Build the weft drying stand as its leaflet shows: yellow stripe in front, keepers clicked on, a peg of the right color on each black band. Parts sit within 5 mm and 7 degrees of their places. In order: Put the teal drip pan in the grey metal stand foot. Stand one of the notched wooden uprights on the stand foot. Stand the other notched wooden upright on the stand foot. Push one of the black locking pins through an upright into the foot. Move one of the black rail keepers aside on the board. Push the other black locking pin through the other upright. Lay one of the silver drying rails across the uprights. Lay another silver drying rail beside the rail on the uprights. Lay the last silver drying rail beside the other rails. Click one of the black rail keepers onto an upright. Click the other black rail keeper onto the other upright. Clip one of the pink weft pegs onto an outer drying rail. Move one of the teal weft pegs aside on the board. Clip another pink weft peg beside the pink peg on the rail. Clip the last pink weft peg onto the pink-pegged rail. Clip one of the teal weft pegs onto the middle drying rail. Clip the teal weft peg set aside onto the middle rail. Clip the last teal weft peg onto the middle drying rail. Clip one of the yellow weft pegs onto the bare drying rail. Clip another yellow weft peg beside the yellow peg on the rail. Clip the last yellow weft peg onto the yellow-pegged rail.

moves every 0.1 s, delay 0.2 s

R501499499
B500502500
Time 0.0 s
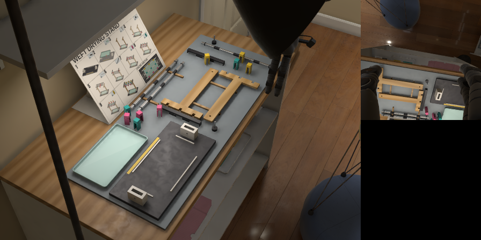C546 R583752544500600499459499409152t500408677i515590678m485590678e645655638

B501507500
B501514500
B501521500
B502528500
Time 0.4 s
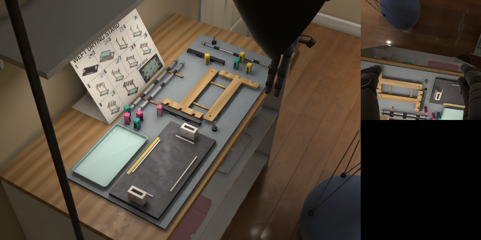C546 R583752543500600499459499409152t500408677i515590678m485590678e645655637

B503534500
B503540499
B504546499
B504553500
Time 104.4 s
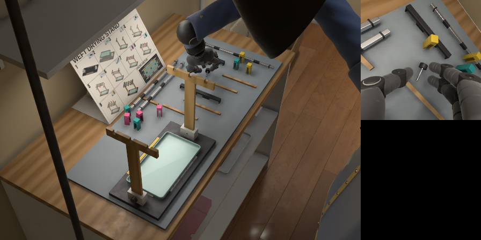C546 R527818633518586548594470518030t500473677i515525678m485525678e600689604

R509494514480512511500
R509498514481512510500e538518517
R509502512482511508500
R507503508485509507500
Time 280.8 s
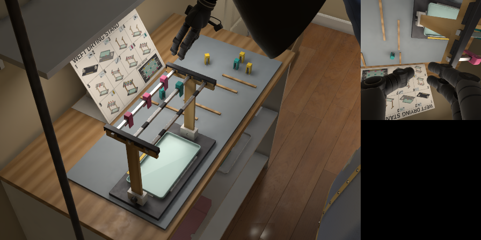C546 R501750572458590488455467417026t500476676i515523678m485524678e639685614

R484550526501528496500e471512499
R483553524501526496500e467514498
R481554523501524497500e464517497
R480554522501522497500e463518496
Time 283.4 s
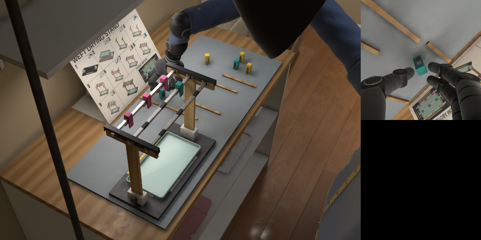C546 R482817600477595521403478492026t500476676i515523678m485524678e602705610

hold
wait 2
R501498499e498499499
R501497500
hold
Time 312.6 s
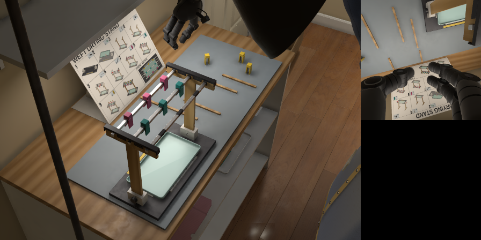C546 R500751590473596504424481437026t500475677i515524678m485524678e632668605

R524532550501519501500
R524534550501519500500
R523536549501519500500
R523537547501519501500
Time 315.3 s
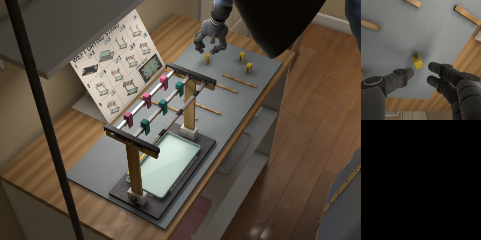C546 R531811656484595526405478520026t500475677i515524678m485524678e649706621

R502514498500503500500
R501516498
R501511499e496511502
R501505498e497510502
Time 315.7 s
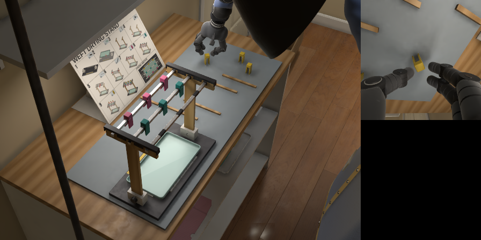C546 R531815656485595527405478523026t500475677i515524678m485524678e648708622

hold
hold
hold
Rt500504500i500496500m500495500
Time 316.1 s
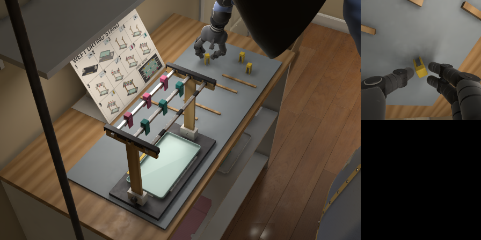C546 R531817656485595527405478523026t500475677i515524678m485524678e648710622

Rt500505500i500495500
Rt500505500i500495500m500495500
Rt500505500i500495500m500495500
Rt500505500i500495500m500495500
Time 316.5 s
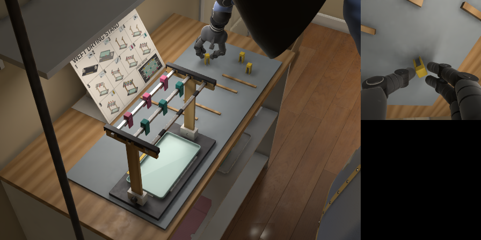C546 R531817656485595527405478523017t500480677i515520678m485519678e648710622

Rt500501500i500499500m500495500
Rt500499500m500494500
R501499499m500494500
Rm500494500
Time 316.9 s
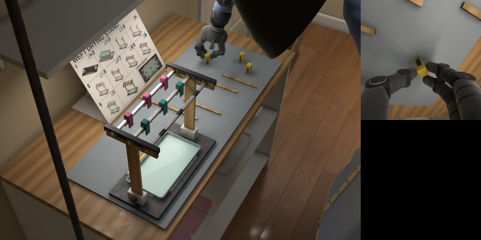C546 R531817656485595527405478523013t500481677i515519679m485513678e648710622

Rt500503499i500498499m500499499
Rt500507497i500495498m500497498
Rt500511496i500492497m500495497
Rt500511496i500491497m500494497
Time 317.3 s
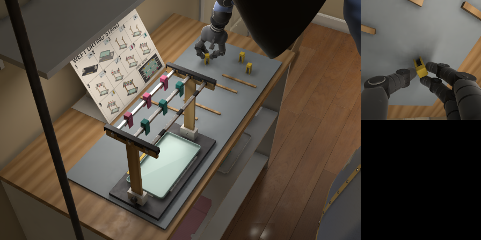C546 R531817656484595527405478523009t500482677i515518678m485509677e649710622

Ri500490497
Rm500497499
Ri500489496
Rt500507498i500490497m500499500
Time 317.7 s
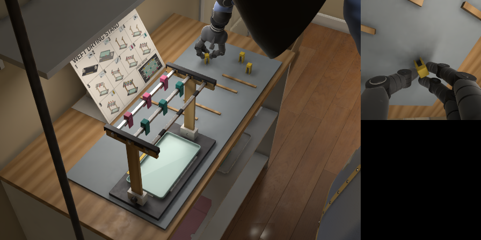C546 R531818656484595527405478523005t500484676i515518678m485506676e649710622

R500496499t500505498i500491497m500501500
R500486498500498500500
R500474495500496500500m500499500
R499461486500491500500m500499500
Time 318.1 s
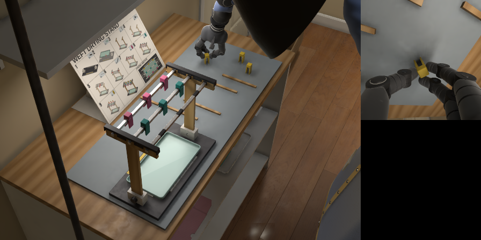C546 R531816656484595526405478522006t500484676i515518678m485507676e649710622

R498452476500486500500e509485497
R495448466499482499500t500507498
R494448459499480499500t500508497i500490497m500498499
R493449455499479499500i500489496m500497498
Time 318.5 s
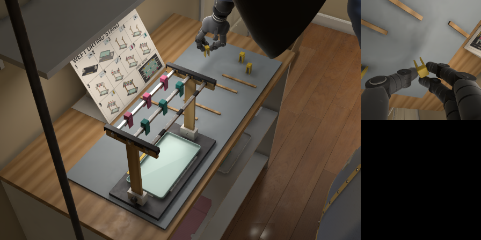C546 R530800649480595524403478507006t500484676i515518678m485506676e653706622

R494450453499479499500t500508497e502482495
R494452451499478499500t500509497i500488496m500497499e499480494
R493453449499476499500m500498500e497481494
R493455448498475498500e495481494
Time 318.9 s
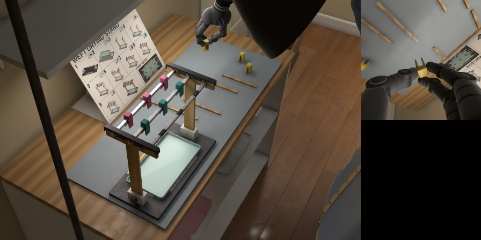C546 R526777628474595516406479474005t500485676i515518678m485505675e656696619

R492456447498475499500e492481493
R492458446498474499500e491481493
R492460445499473499500e488481492
R492461443499472499500e485479491
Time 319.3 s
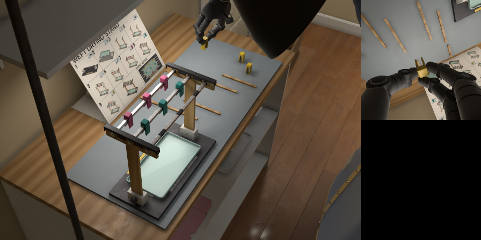C546 R523761609471596506419479446004t500485676i515518678m485505676e654690617

R492464443498472499500e483479490
R491466442498472499500e481478489
R491469441498471499500e483467482
R491472440498471499500e485455474
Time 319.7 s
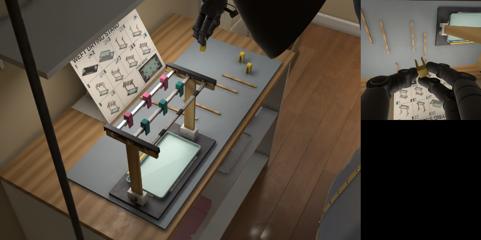C546 R520746585472596494446480418004t500485676i515518678m485505676e649680613

R491473438498470499500e482459474
R491478437499469499500e475472479
R490483437498469499500e470480481
R489490437498470499500e467484482
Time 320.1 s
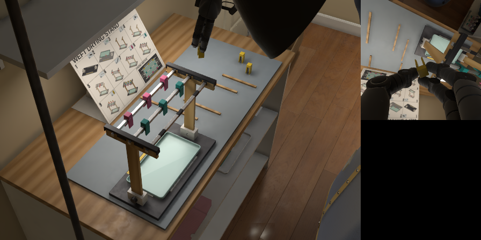C546 R515734557480596482490480403004t500485676i515518678m485505676e638660601

R490496437498471499500e465486482
R490503439498472499500e464490483
R492509443498474499500e465494484
R494513460498479500500e473499489
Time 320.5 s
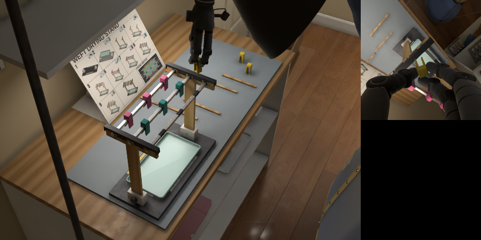C546 R511732535489596475526479406004t500485676i515518678m485505676e628654594

R497512477498485500500
R500507491499492500500
R501502497499497500500
Ri500487495m500499499
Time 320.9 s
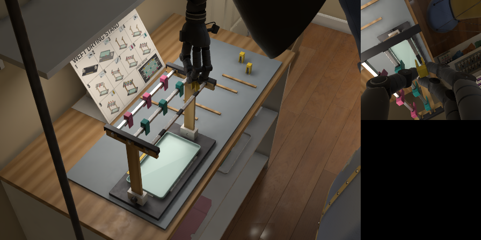C546 R509737521497596472551477417004t500485676i515518678m485505676e615651588

R500499497
hold
hold
hold
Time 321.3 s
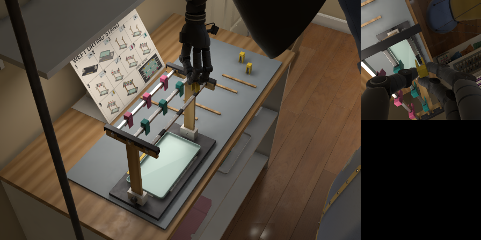C546 R509737520497596472551477417004t500485676i515518678m485505676e615652588

hold
R501499499
hold
hold
R501499498
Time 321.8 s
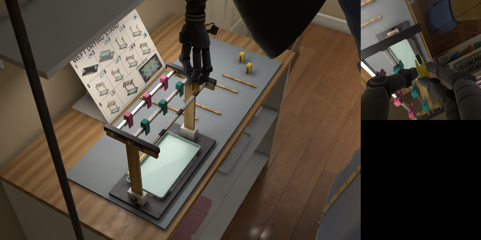C546 R509737520497596472551477417004t500485676i515518678m485505676e615652588

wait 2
R501500498501500501500
R501502498501499502500
R501503498502499503500
R502503498502500503500
R502503498502500502500
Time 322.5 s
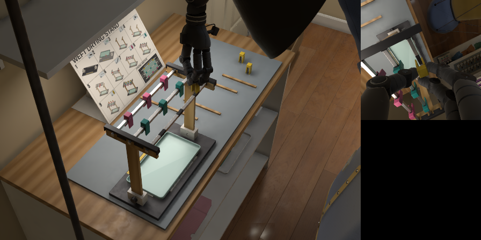C546 R509738520496596472552479418004t500485676i515518678m485505676e616652589

R502503498
R500503498
R500504498
R501504499
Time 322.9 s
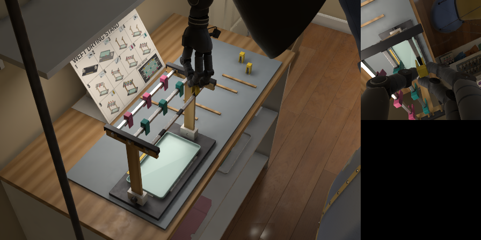C546 R510740520494596475553482417004t500485676i515518678m485505675e616653589

R501504499500500501500
R501504498
R501505498
R500505498
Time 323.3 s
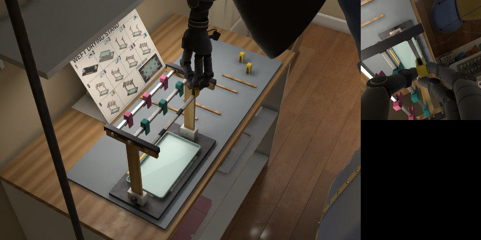C546 R510742520493596474553482417004t500485676i515518678m485505675e616654590

R500504498t500508497i500486495m500500501
R501504498
R501505498
R500505499
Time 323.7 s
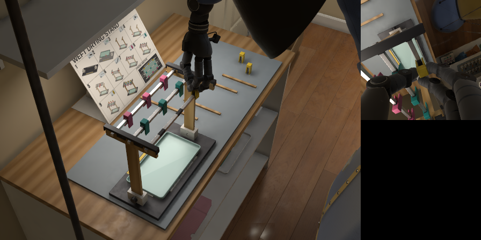C546 R510745520493596474553482417004t500485676i515518678m485505676e616656591

R500505499
R501504498
R501504498
R501503499
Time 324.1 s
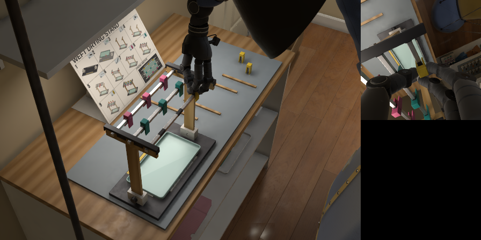C546 R510747520493596474553482417004t500485676i515518678m485505676e615657592

hold
R500499498
hold
hold
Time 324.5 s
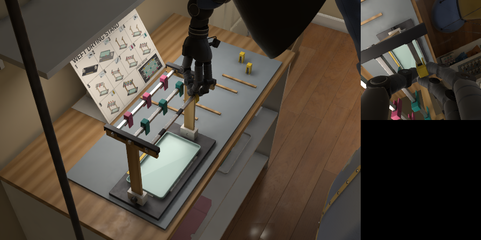C546 R510748520493596474553482417004t500485676i515518678m485504676e615658592

hold
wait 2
Rt500506498i500490497
Rt500502499i500496499
Rt500499500i500501500m500501500
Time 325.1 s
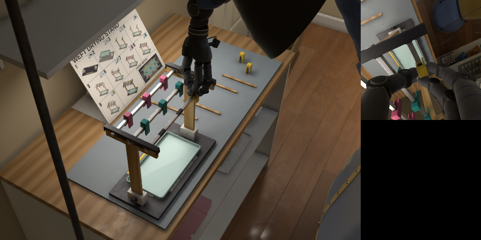C546 R510748520493596474553482417004t500485676i515518678m485504676e615657592

Rt500498500i500502500m500502500
Rt500497500i500503500m500504500
Rt500496500i500504500m500505501
Rt500493500i500508499m500518501
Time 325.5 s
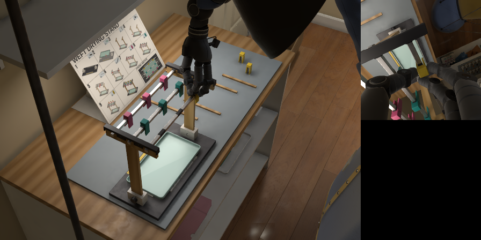C546 R509748520493596474553482417008t500483676i515521679m485505676e615657592

Ri500507499m500521501
Rt500496500i500506499m500521501
Ri500501500m500511501
Ri500497500m500500501
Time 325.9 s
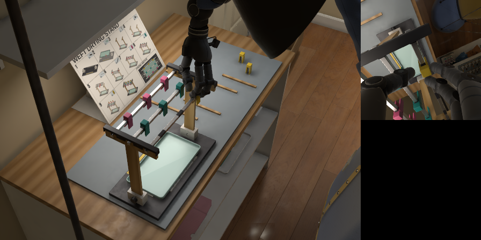C546 R509748520493596474553482417026t500476677i515528678m485522677e615657592

Ri500494500m500495501
hold
hold
hold
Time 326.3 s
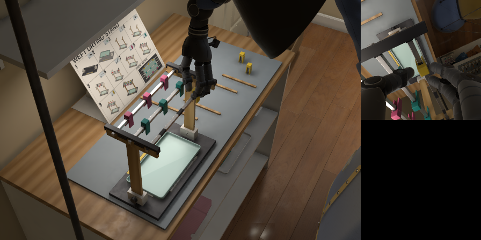C546 R509748520493596474553482417027t500475677i515525678m485525678e615657592

hold
hold
hold
R501497499
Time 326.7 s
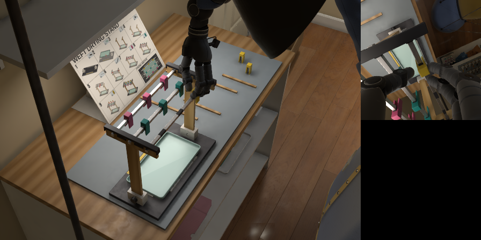C546 R509748520493596474553482417026t500475677i515524678m485524678e615657592

R500488498
R501479500
R506477510500500501500
R513480523
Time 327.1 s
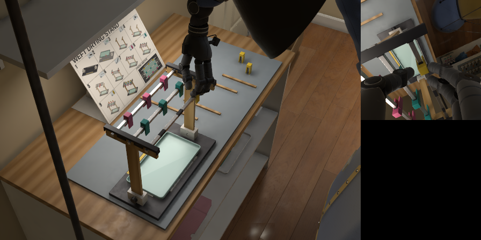C546 R509744520493596474553482417026t500475677i515524678m485524678e616656591

R522486538500500501500e535502513
R527492548e541506516
R529498552500500501500e541512519
R528504553e539517519
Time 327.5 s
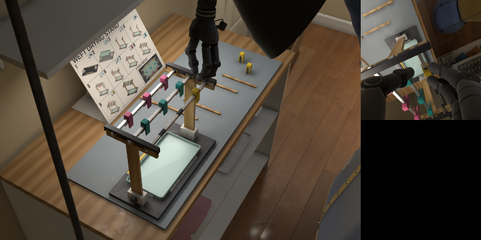C546 R518738536491596474553483417026t500475677i515524678m485524678e630657596

R528511553500500500500e538520519
R529516553500500500500e538523519
R528519552500500501500e536524518
R527523551e533527517
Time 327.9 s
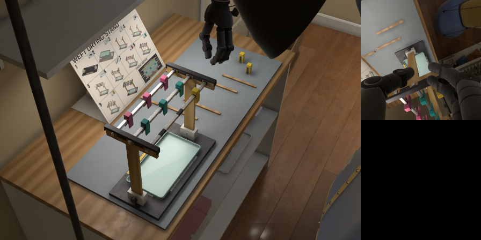C546 R528742556490596472553482417026t500475677i515524678m485524678e643663603

R526527550501500501500e530529516
R526530550501500501500e530530515
R525532548501500501500e528531514
R524534547501500501500e526532513
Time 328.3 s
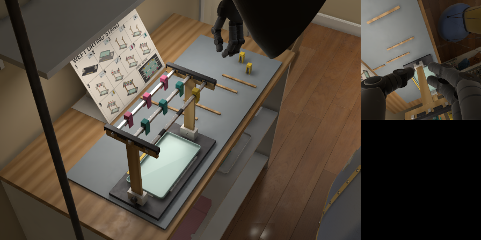C546 R540752578487595472554483418026t500475677i515524678m485524678e658674610

R522536545501500501500e524532511
R522539545501501502500e523533510
R522540544e522533509
R522540543500500501500e519531508
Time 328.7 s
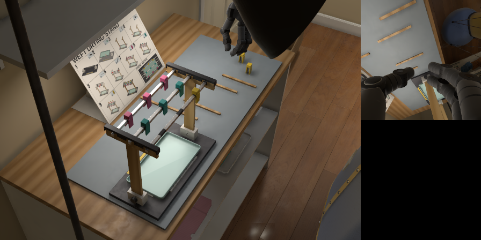C546 R549768598485595471554483418026t500475677i515524678m485524678e670687615

R522540541e516528506
R523541541e514526505
R525541540e510523504
R526539539501500498500e507518503
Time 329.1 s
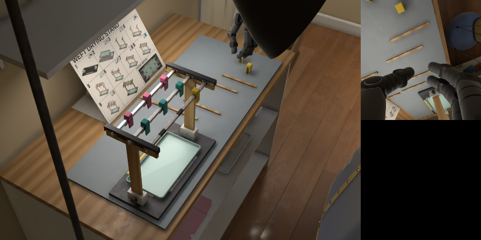C546 R559785617484594470554483418026t500475677i515524678m485524678e679700618

R526537536501499497500e501514503
R524535531501499496500e496510503
R518529521501499495500e491507503
R511521512502498496500e489506503
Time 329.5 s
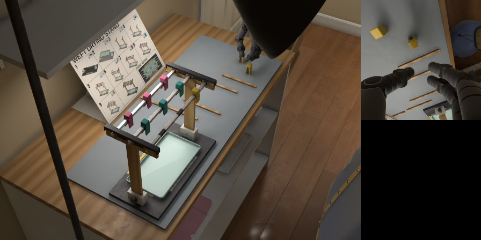C546 R570802633487594469555481418026t500475677i515524678m485524678e683708620

R504510504e490506503
R502502500501500499500
hold
hold
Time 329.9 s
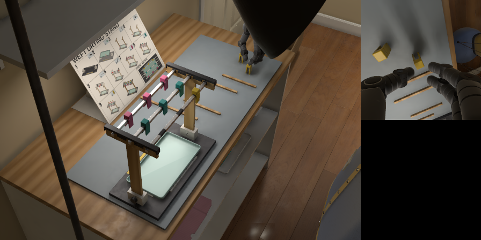C546 R574811638491595470555480419026t500475677i515524678m485524678e680711621

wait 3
R500498498
hold
hold
R500498499
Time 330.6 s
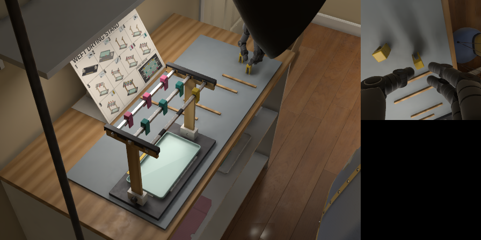C546 R574811638492595470555480419026t500475677i515524678m485524678e680711621

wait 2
R500507498500502500500e496508502
R500515499500503499500e497515503
R501516499e499512502
R501512499500501500500
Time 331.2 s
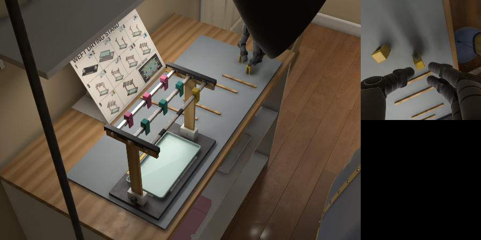C546 R573813638491595470553479418026t500475677i515524678m485524678e680712621

R501505498
hold
hold
hold
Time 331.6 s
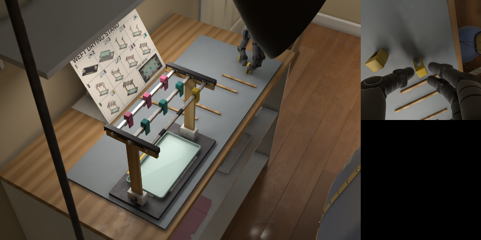C546 R574818638492595470552479417026t500475677i515524678m485524678e680716621

Rt500504500i500497500m500495500
Rt500505500i500496500
Rt500505500i500496500m500494500
Rt500505500i500496500m500494500
Rt500505500i500496500m500494500
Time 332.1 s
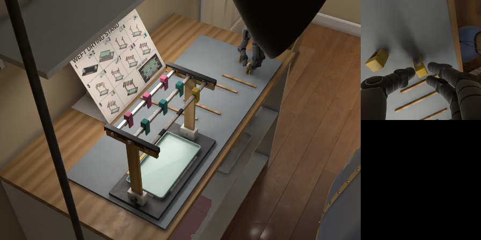C546 R574818638491595470552479417019t500479677i515521678m485520678e680716621

Rt500505500i500496500m500494500
Rt500499500i500501500m500494500
Rm500494500
Rt500502499i500499499m500497499
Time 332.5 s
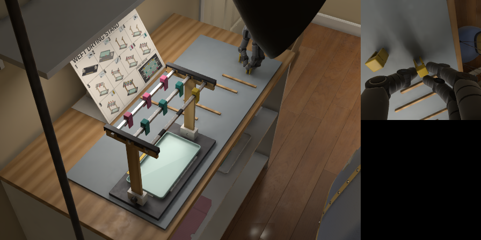C546 R574818638491595470552479417012t500483677i515519678m485514678e680716621

Rt500507498i500495499m500498498
Rt500511497i500492498m500496498
Rt500512496i500490497m500494497
Rt500510496i500489496
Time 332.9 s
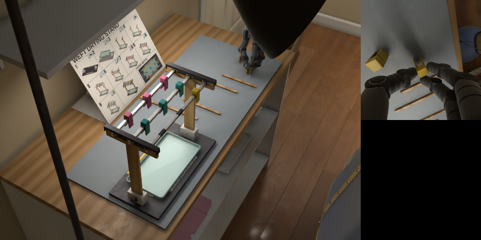C546 R574818638491595470552479417008t500484676i515520678m485508677e680716621

Ri500488496
Ri500487496m500497499
Rt500506498i500490497m500499500
hold
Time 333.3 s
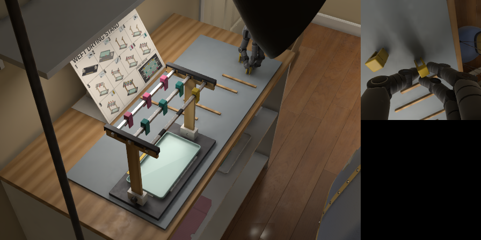C546 R574818638491595470552479417005t500486676i515520678m485506676e680716621

R500496499
R499486497501501503500m500499500
R496475494501501505500
R489464484502501508500
